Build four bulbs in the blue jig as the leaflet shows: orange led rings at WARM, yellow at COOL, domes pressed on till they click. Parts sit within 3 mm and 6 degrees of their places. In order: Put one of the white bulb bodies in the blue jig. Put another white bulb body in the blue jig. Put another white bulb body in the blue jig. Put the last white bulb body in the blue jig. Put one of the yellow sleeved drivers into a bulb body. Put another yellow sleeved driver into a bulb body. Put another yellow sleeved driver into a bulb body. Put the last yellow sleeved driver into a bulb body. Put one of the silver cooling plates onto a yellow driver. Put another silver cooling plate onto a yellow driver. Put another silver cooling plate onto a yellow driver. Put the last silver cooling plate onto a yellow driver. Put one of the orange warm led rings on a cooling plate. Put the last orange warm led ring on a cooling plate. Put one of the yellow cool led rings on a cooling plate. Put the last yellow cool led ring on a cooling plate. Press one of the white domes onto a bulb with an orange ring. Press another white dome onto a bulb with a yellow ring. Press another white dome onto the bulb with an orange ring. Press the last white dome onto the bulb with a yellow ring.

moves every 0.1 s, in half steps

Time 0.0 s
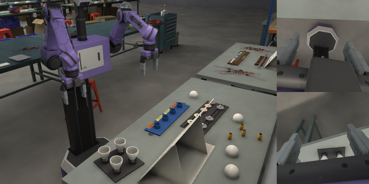C526 R421641509500600500570500572094e388542572 L517623558500600500431500428094e481555633

hold
R500496500 L500496500
R500484500e500484500 L500484500e500484500
R500466500e500466500 L500466500e500466500
R500450500e500452500 L500450500e500452500
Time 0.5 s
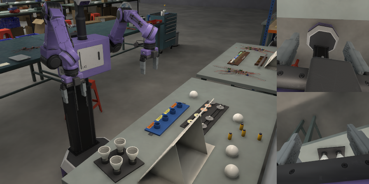C526 R421638509500600500570500572094e388539573 L517621558500600500431500428094e481553633

R500440502e497448504 L500438502e500448502
R500438502e497448506 L500438502e500448502
R500444500e498450502 L500444500e500448502
R500448500e500450500 L500450500e500450500
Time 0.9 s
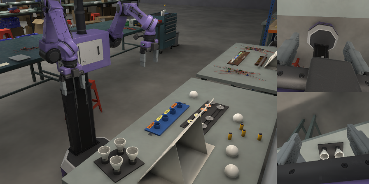C526 R421628509500600500570500572094e388530573 L517610558500600500430500428094e481543633

R500452500e500450498 L500454500e500450500
R500450500e500450500 L500450500e500450500
R500452500e500450500 L500450500e500450500
R500452500e500450498 L500452500e500450500
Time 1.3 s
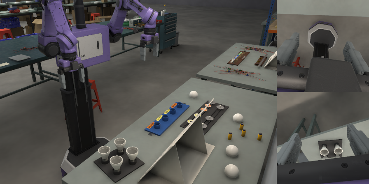C526 R421619509500600500570500572094e388521573 L517601558500600500430500428094e481534633

R500460500e505452495 L500462500e500450498
R500476500e505464495 L500476500e500464498
hold
hold
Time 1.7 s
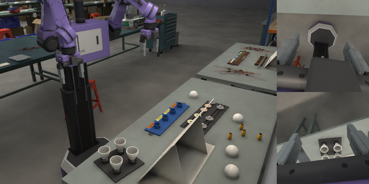C526 R421613509500600500570500572094e389514572 L517596558500600500431500428094e481527633

hold
hold
hold
B501500502
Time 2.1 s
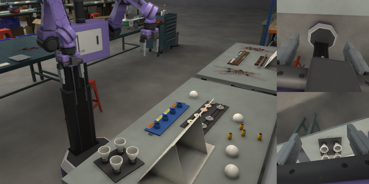C526 R421613509500600500570500572094e389514572 L517596558500600500431500428094e481528633

B505500508
B510500516
B516500524
L506504499 B521501532
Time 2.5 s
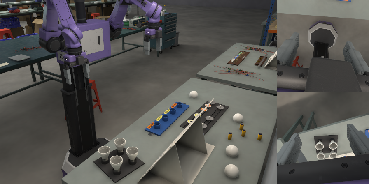C526 R431613507500600500566500575094e394514569 L524595561500600500434500425094e484528634

R506500499 B525501540
L506502501 B530501546
B534502552
R504500501 B538502560
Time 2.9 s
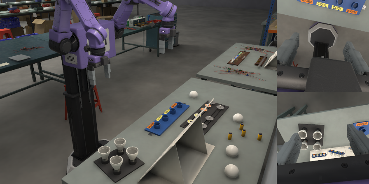C526 R460613504500600500554500584094e413514561 L544595571500600500446500416094e494527637

L504500503 B542503565
B545503569
B548503573
B550504576
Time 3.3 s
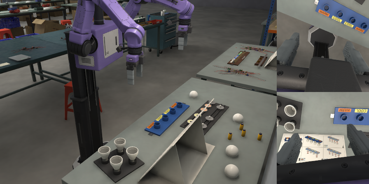C526 R503613507500600500535500593094e443514553 L571596591500600500465500406094e507527644

B552504581
B553504582
R501498504 B555504583
B555505585
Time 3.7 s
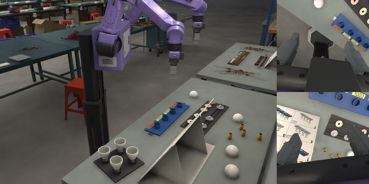C526 R545613520500600500515500599094e481514553 L593595616500600500486500401094e521527656

B555505586
B554505583
B553504580
B552504578
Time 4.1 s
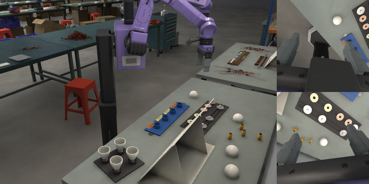C526 R594613550500600500486500599094e519514562 L614596655500600500514500401094e531527671

B550504577
B547504574
B544504568
B541503562
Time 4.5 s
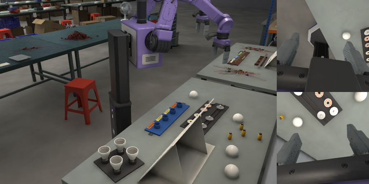C526 R624614581500600500465500594094e549514577 L621596689500600500535500406094e537527687

R496498499 B538503556
B534502550
B529502543
R497498495 B524502536
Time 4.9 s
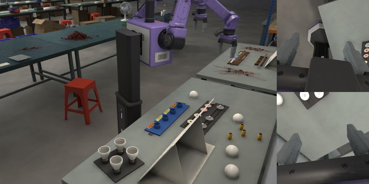C526 R640614604500600500453500588094e569514592 L622596710500600500547500412094e539527698

L496498497 B519501529
L497498495 B515501521
B510501515
R499500496 L501498494
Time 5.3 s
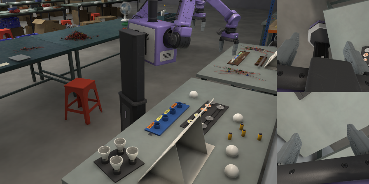C526 R647613616500600500447500585094e577514599 L622596721500600500553500415094e540527704

B500501500
B500501495
B501501489
B501501481
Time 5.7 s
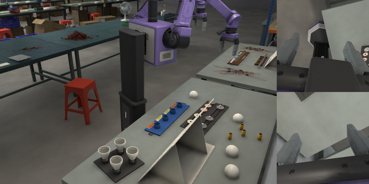C526 R646613612500600500449500586094e576514598 L624595718500600500551500414094e542528703

B502501473
R500500498 L502500498 B503501467
R501500496 B503501460
R499500496 B503501454
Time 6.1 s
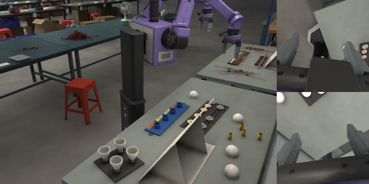C526 R645613599500600500458500591094e574514593 L634596706500600500542500409094e550528701

B504501449
L500500498 B504501444
B505501438
R500500498 B505501433
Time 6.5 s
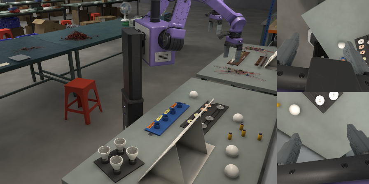C526 R640613579500600500474500597094e569514585 L647596686500600500526500403094e562528695

B506501428
B506501424
L498498498 B507501421
B507501418
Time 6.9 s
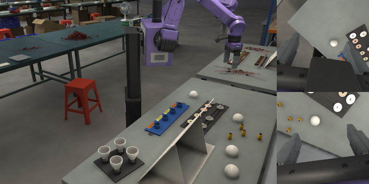C526 R628613554500600500495500600094e561514575 L658596657500600500505500400094e578528684

B507501415
B507501412
B507501410
B507501408
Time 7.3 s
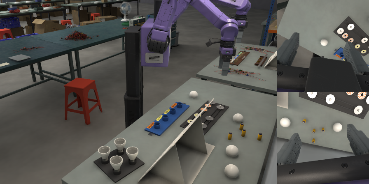C526 R611613532500600500517500599094e549514566 L663596626500600500483500401094e592528668

B508501408
L498500500 B508501409
L500500500 B508501409
B508501410
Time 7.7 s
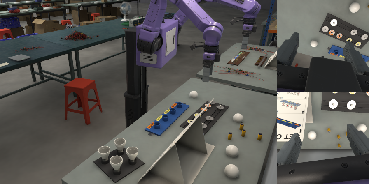C526 R582613509500600500545500589094e534514561 L659596585500600500455500410094e602528648

B508501411
B508501413
B508501416
B508501419
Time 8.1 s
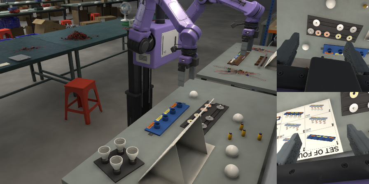C526 R554613497500600500565500576094e520514559 L647596552500600500435500424094e606528627

B507502422
B506502426
B506502430
B506502435
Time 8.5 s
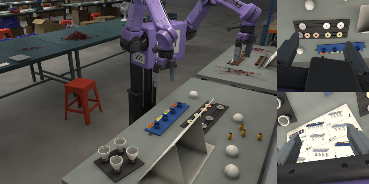C526 R528613493500600500579500561094e507514560 L630596527500600500421500439094e606528609

L502500502 B505502440
B504502446
B504502452
R502498502 B504502458
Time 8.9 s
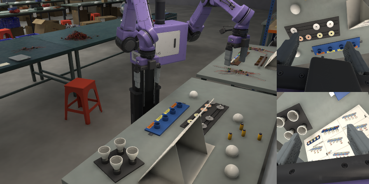C526 R509613493500600500587500548094e498514563 L616596512500600500413500451094e604528595

L502498502 B503502464
B502502471
R502500500 L502500502 B502502478
B501502485
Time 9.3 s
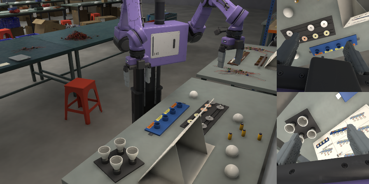C526 R500613494500600500591500542094e493514565 L607595505500600500409500458094e601528588

R504500501 L504500503 B500502491
hold
hold
hold
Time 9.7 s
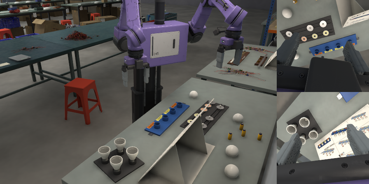C526 R498613495500600500592500540094e492514566 L606595504500600500409500460094e601527587

hold
hold
hold
B500500500
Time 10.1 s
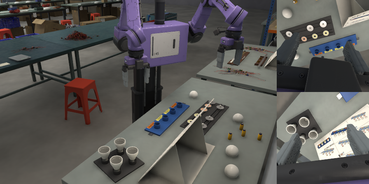C526 R499613494500600500591500540094e492514566 L606596504500600500409500459094e601527587

R500502502
R504510503504496501500e492502488
R505524505510492502500e483504470
R507538507515488505500e471510451
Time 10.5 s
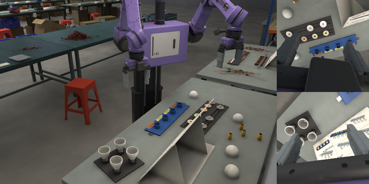C526 R499616495499600504590499543094e491514563 L606595504500600500409500460094e601527587

R509552508517484505500e460516435
R511564506520480504500e446526420
R514572503520476502500e437538408
R515578499518476502500e428552400
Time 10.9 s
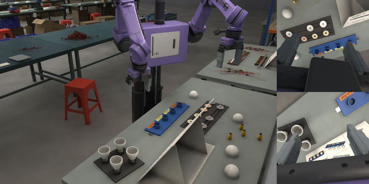C526 R501628496495599516584495554094e482519550 L606596504500600500409500460094e601527587

R514582493515476499500e418566398
R512584482509480496500e411580403
R506584471504486493500e405594412
R496582458496494491500e402606426
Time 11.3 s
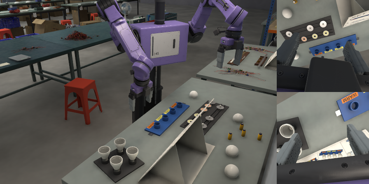C526 R503643492495598521577490563094e467533532 L606596504500600500409500459094e601527587

R483580450492502490500e399612443
R471576441485510491500e399614462
R455572438483516493500e404610479
R439568437480522496500e411604495
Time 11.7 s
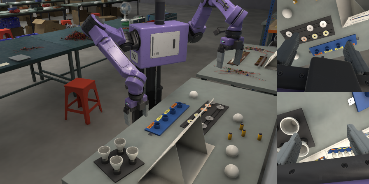C526 R499655483501599515579490560094e449553524 L606596504500600500409500459094e601527587

R428562441482526498500e421592507
R423554448481526502500e429582517
R423542458483524503500e443566519
R433534468487520504500e455548522
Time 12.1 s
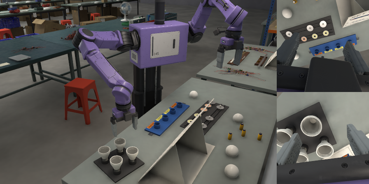C526 R483666473501600503589497546094e436568526 L606596504500600500409500460094e601527587

R449522480491516504500e470532517
R472512488
R489504496
R498500500498500500500
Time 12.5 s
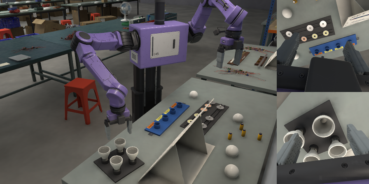C526 R478669471500600501591500542094e433572528 L606595504500600500409500460094e601528587

hold
hold
R502518498500500500479
R504536499
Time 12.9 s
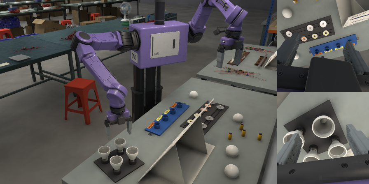C526 R478670471500600500591500542077e433573528 L606595504500600500409500460094e601528587

R504552499
R504556501
R500548500
R500534500
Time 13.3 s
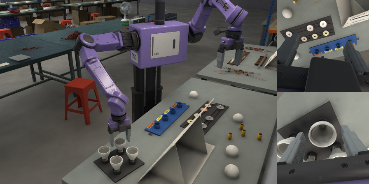C526 R479680471500600500591500542073e437574524 L606596504500600500409500459094e601528587

R500518500
hold
hold
hold
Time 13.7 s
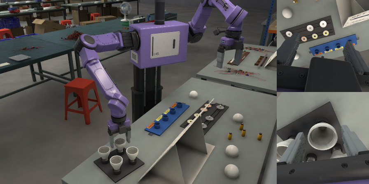C526 R479681471500600500591500542073e438575523 L606596504500600500409500460094e601528587

R500498500500500500476
hold
hold
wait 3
R500484502
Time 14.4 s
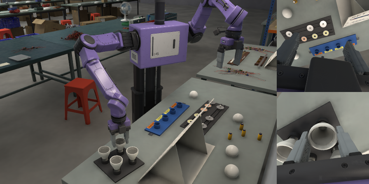C526 R479681471500600500591500542054e438575523 L606596504500600500409500459094e601528587

R500466502
R505448507500496500500e476490520
R513440517500490500500
R531442541500484500500
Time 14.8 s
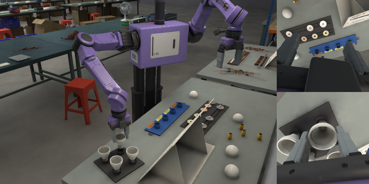C526 R479673472500600500590500544054e434573527 L606596504500600500409500459094e601528587

R549450563500478502500
R567464585500474502500
R575478596502472500500e497490506
R580490603502470500500e507492495
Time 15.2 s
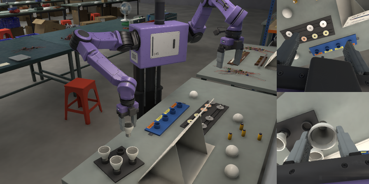C526 R490666485500600499582501557054e431570530 L606596504500600500409500459094e601528587

R580498603502470500500
R582502604500470500500
R582504602500470498500
R584506600502468498500e560480463
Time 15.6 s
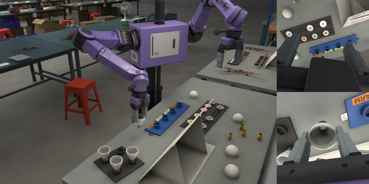C526 R505666503499600499570501571054e437567526 L606596504500600500409500460094e601527587

R584508600502468498500e573482459
R586508601502468498500e590484457
R587506599500466498500e600484459
R589504599500466498500e609490462
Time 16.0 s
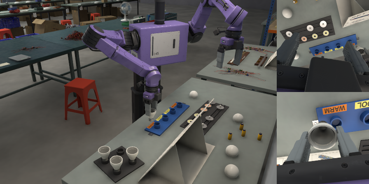C526 R520667521499600499554501584054e452563518 L606595504500600500409500459094e601527587

R589504599500466498500e616494468
R586504601502466498500e621498475
R586502601502464498500e627502484
R584502602502464498500e629506495
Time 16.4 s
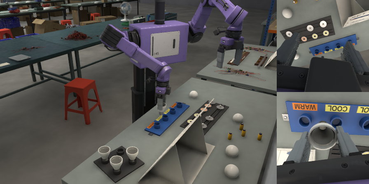C526 R536668539500600499535501594054e474562513 L606595504500600500409500459094e601527587

R582502604500464500500e630510503
R581502606500464500500e626516511
R581502608500464498500
R579502607502462498500
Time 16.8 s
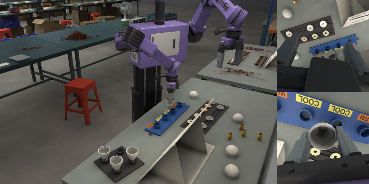C526 R550668557499600499512501599054e498564514 L606595504500600500409500459094e601527587

R576502609502462498500e616522541
R575500604502464498500e605526545
R571500597500466498500e593526547
R556500578500472498500e573524543
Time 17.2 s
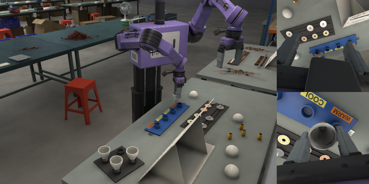C526 R564669576499600499490501599054e518568522 L606596504500600500409500459094e601528587

R540502557500480498500
R520500531502490500500
R508500512
hold
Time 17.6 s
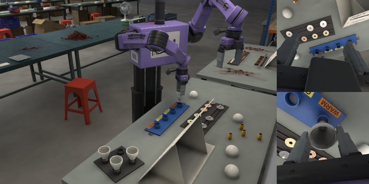C526 R569669583499600500481500598054e525570526 L606595504500600500409500459094e601528587

hold
hold
R500514500500500498500
R500528500
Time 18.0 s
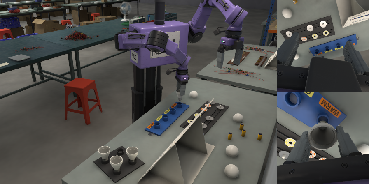C526 R569669583500600500481500598054e525571526 L606596504500600500409500460094e601527587

R500538502
R500538500
R500534500
R500530500e506524501
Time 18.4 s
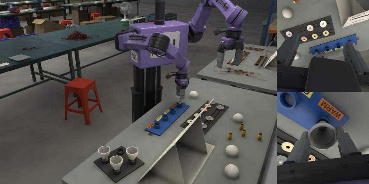C526 R569676583500600500481500598054e527574527 L606596504500600500409500459094e601527587

R500526502
R500522500
R500514500
R500506500
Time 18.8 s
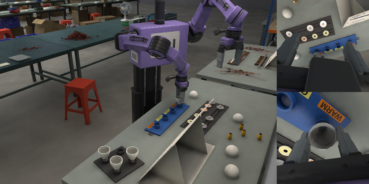C526 R569680583500600500481500598054e528578527 L606596504500600500409500459094e601527587

hold
hold
R498500500500500500515
hold
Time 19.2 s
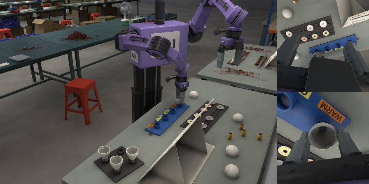C526 R569681583500600500481500598069e528578527 L606596504500600500409500460094e601527587

hold
hold
R500496500
R500482500
R500466500
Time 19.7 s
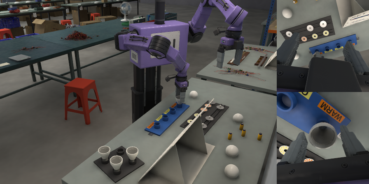C526 R569679583500600500481500598069e528577527 L606596504500600500409500460094e601527587

R496450491e482468490
R488444477e465464479
R473446450e438462461
R456456422e414464450
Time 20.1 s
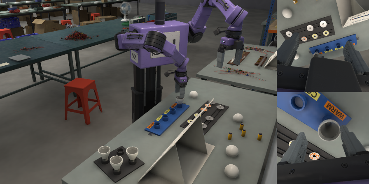C526 R566669577501600500481500598069e522571524 L606595504500600500409500459094e601528587

R444470401e396470447
R436482390500498502506e384478449
R435492385e378488456
R433498383e376494465
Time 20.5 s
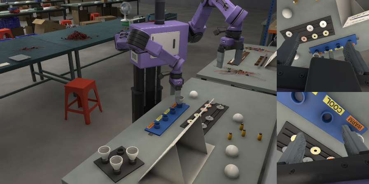C526 R554666558501600500480500598075e501566515 L606596504500600500409500460094e601527587

R433502383e374500475
R433504383e375502484
R433508383e381508493
R434508381e387510502
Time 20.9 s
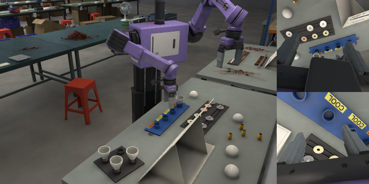C526 R542666537501600500480500598075e478567511 L606595504500600500409500459094e601527587

R434510381e396512508
R433508383e404514514
R433508383e413514518
R431506385e420514521
